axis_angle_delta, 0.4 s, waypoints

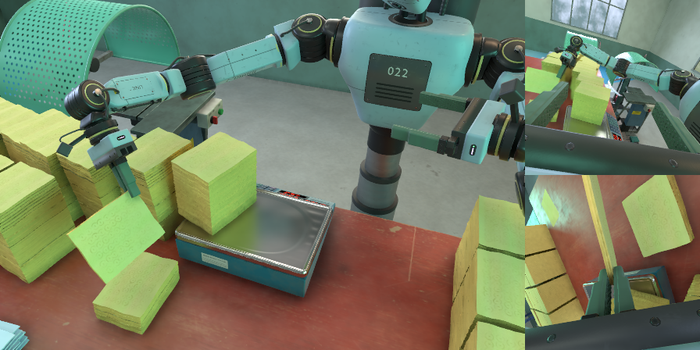R 559 -459 265, 30 56 -77, -15 -77 -62, 6. L 448 57 498, -25 -97 -7, -97 25 6, 110. Camera 1124 55 860, -74 -29 -61, -36 93 0

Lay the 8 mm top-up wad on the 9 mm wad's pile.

right position: -0.3 0.0 -6.5; rotation: 0.69 -0.73 0.02 0.1; gripper: 0.0
left position: 0.0 0.0 0.0
